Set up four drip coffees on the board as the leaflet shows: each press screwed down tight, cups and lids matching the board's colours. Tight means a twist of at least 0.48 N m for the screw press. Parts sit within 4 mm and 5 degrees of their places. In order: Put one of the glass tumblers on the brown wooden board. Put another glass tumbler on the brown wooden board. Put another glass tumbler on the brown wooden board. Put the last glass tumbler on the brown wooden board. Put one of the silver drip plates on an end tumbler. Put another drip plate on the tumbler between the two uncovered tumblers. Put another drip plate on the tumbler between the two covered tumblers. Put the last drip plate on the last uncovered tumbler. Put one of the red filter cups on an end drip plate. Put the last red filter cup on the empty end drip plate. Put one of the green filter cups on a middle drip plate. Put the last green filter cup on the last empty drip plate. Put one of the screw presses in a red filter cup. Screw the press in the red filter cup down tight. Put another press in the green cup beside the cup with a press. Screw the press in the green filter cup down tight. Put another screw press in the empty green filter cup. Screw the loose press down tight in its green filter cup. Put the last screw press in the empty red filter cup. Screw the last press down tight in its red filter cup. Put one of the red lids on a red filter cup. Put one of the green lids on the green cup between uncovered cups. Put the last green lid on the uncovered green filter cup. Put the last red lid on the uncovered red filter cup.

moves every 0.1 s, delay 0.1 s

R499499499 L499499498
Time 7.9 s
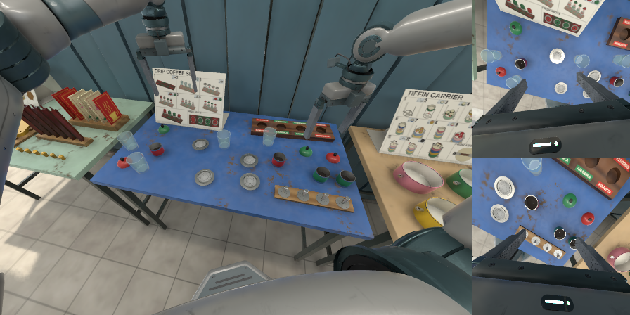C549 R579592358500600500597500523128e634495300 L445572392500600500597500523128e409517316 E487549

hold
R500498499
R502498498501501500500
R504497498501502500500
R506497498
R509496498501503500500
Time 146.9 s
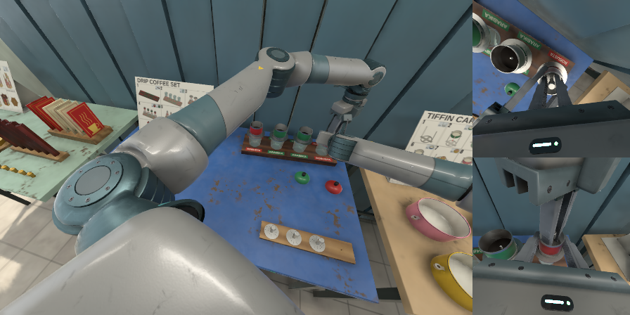C549 R607619387537550578590500457057e625560265 L605619384500600500583500556020e523542361 E544549

L499501499500429500500e504498496
L499501499501447500500
L499500499501470500480
hold
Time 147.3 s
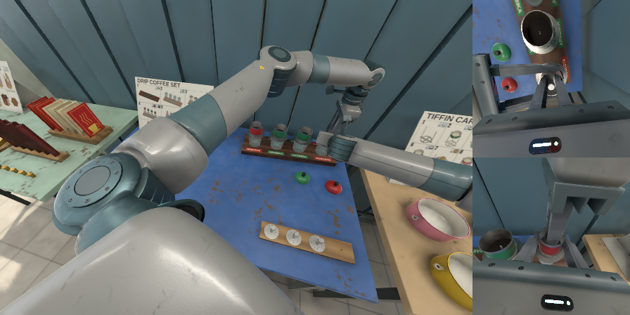C549 R607619387537550578590500457057e625560265 L605620384500600500518500598020e524541361 E544549

hold
hold
L499499499500503499500
L499499499500522499500
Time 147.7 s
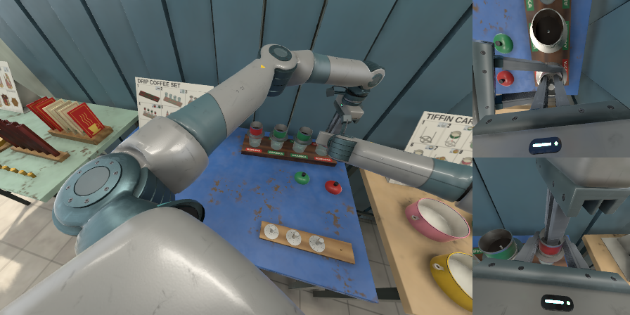C549 R607619387537550578590500457057e625560265 L605620384500600500508500600015e524541361 E544549

L499499499500545500500
L499499499500563500500
L500499498500571500500
L499499498500573500500e504506498
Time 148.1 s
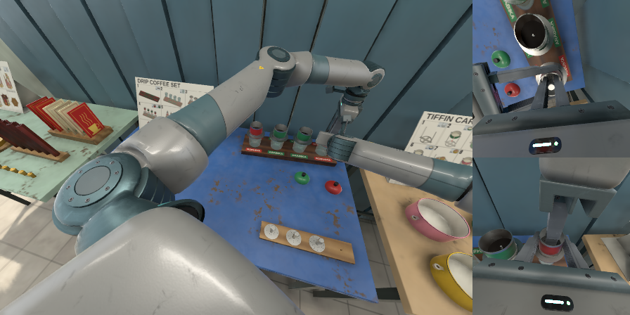C549 R607619387538550578590500457057e625560265 L605620384500600500555500584015e523543361 E544549

L499499498500574500500
L499499498500574500500
L499499498500574500500
L499499498500574500500e503506498
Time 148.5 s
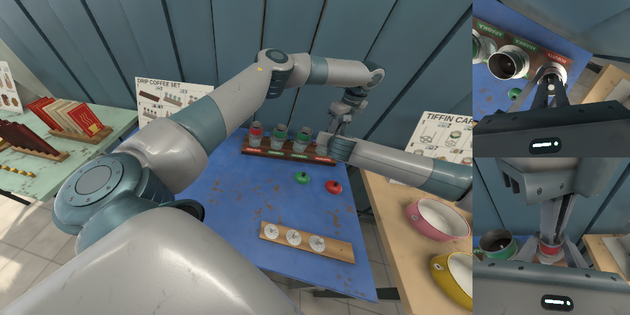C549 R607619387537550578590500457057e625560265 L606620384500600500597500524015e523543362 E544549

L499499498500574500500
L499499498500574500500
L499499498500574500500e506505497
L498499499500574500500
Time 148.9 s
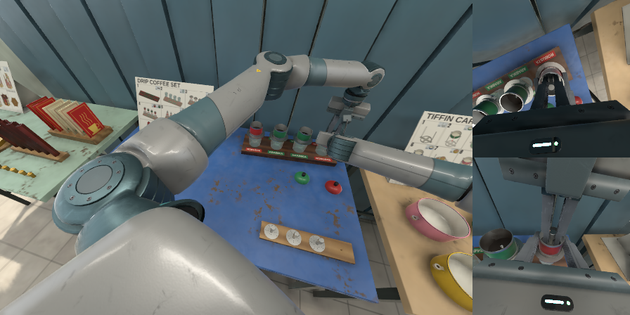C549 R607619387537550578590500457057e625560265 L606620384500600500576500434015e523545362 E544549

L498499499500574500500
L498499499500574500500
L498499499500574500500e506504497
L498499499501574500500
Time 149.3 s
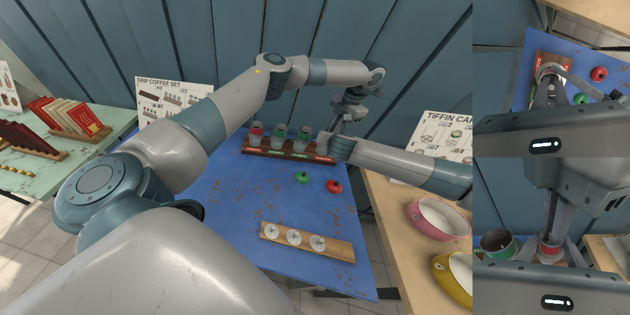C549 R607619387537550578590500457057e625559265 L606619384500600500500500400015e523546362 E544549

L498499499501574500500
L498499499501574500500
L499499500500574500500e504506497
L499499500500574500500
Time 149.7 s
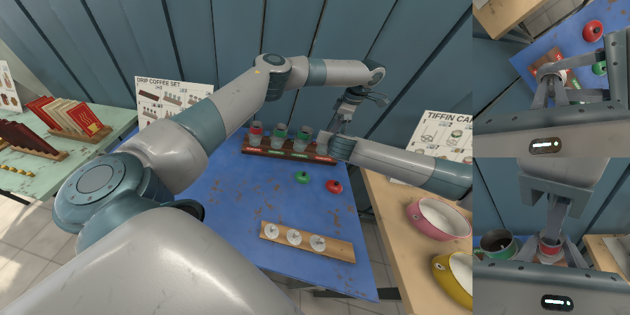C549 R607618387537550578590500457057e625559265 L606619384500600500425500434015e523546362 E544549

L499499500501574500500
L498500499501574500500e505502497
L498500499501574500500
L499499500500574500500
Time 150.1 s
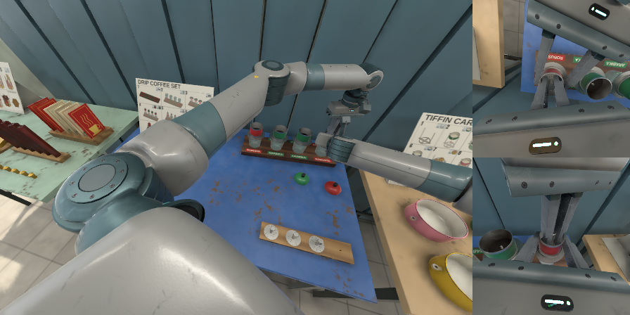C549 R607621387537550578590500457057e625561265 L606621384500600500400500503015e523549362 E544549

L499499500500574500500
Re499502501 L499499500500573500500e504504497
L499499499500559499500
L499499499500536499500
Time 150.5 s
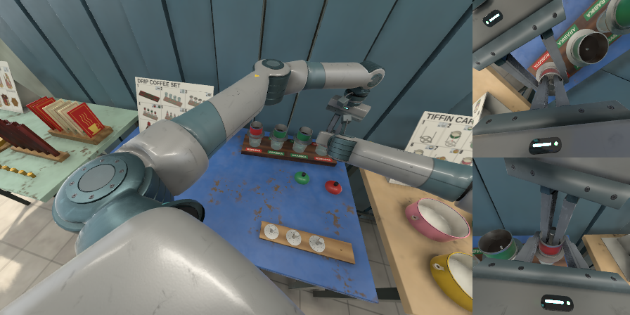C549 R607619387537550578590500457057e625560265 L606620384500600500445500583015e523549362 E544549

hold
hold
hold
hold
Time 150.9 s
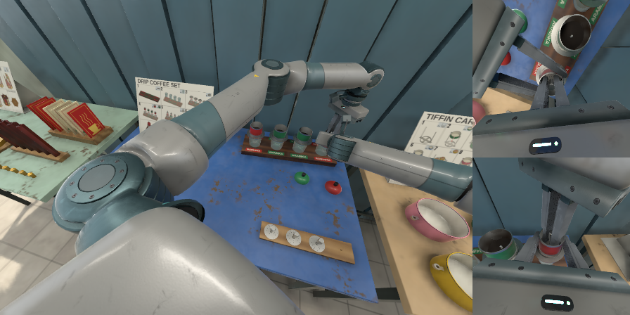C549 R607620387538550578590500457057e625560265 L606620384500600500464500593015e523549362 E544549

L499499499500500500510
L499499499500500500505
hold
hold
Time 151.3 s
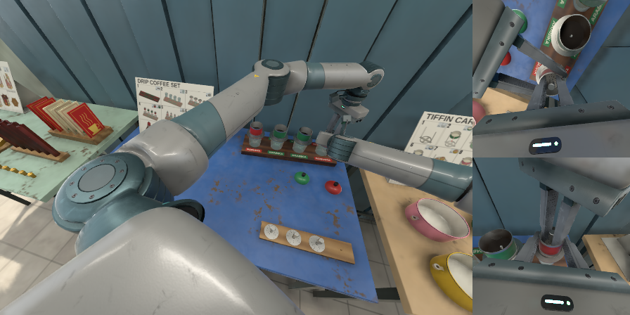C549 R607620387537550578590500457057e625560265 L605620384500600500464500593019e523549362 E544549

L500499498501495500500
L500498498501474500500
L500497498500451500500e504497496
L499496499500434500500
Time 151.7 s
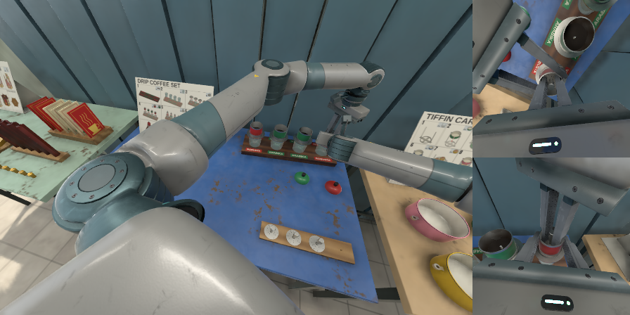C549 R607620387537550578590500457057e625560265 L606620384500600500450500587020e523549362 E544549

L499497499500428500500
L499498498500427500500
L499499498500427500500e504501497
L499499499500426500500
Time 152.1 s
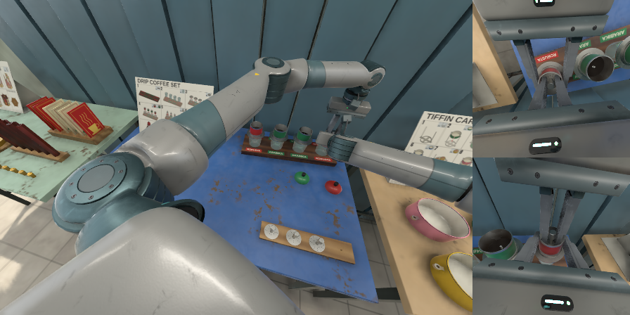C549 R607619387537550578590500457057e625560265 L605620384500600500403500523020e523547362 E544549

L500498499500426500500
L500498499500426500500e506499496
L499499498500426500500
L499499499500426500500
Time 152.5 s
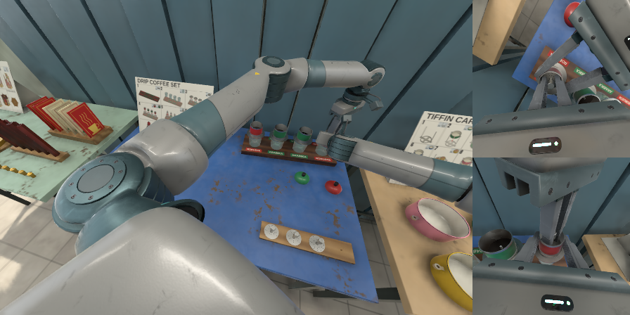C549 R607619387537550578590500457057e625560265 L606620384500600500425500434020e523546362 E544549

L499499498500426500500e504500497
L499499499500426500500
L499499499500426500500
L499499499500427500500e507498496
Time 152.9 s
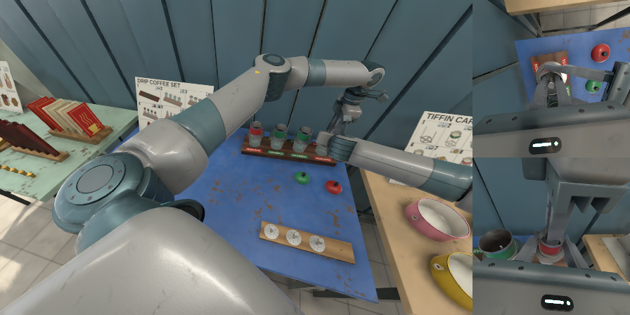C549 R607619387537550578590500457057e625560265 L606620384500600500490500401020e522546362 E544549

L499499499500427500500
L499498499500426500500
L499498498500426500500
L499498498500426500500e506499496
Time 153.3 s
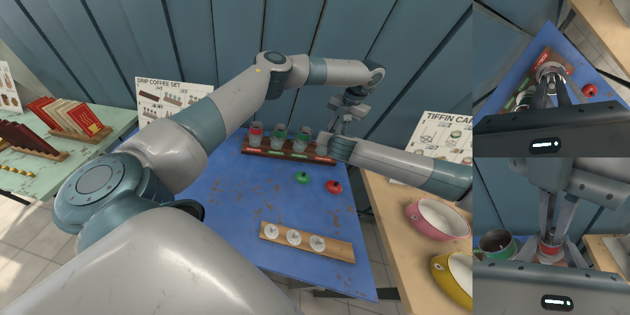C549 R607619387537550578590500457057e625560265 L605619384500600500576500434020e523544362 E544549

L499499498500426500500
L500499499500426500500
L499499498500426500500e504500496
L499499498500426500500
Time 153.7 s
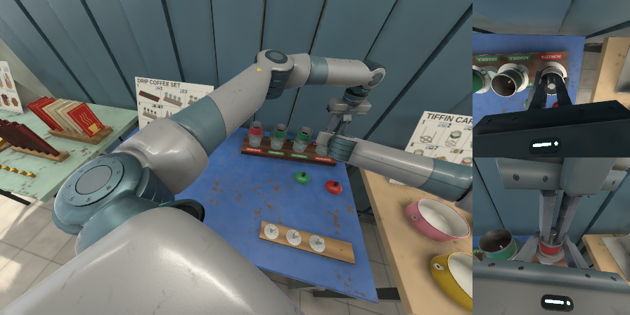C549 R607619387537550578590500457057e625560265 L606620384500600500599500514020e523544362 E544549

L499499498500426499500e505497497
L499500499500427499500
L499501499500427499500
L499500499500428500500e506499496
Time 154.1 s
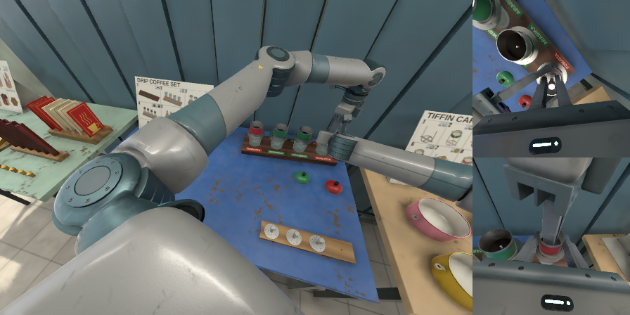C549 R607618387537550578590500457057e625559265 L605619384500600500564500577020e523541361 E544549

L499500499500445500500
L500499499500468500481
hold
L499500499
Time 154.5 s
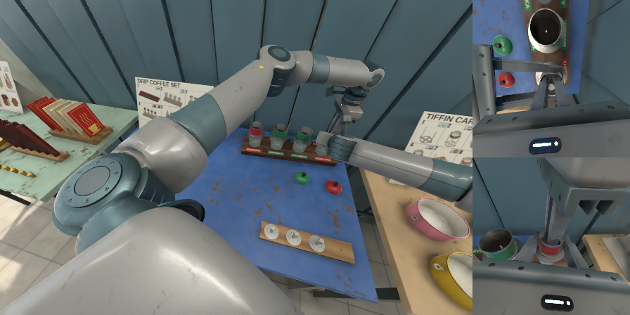C549 R607619387537550578590500457057e625560265 L605620384500600500510500599015e524541361 E544549

hold
L499500499500502500500
L499500499500519500500
L499500499500542500500
L499500499500562500500
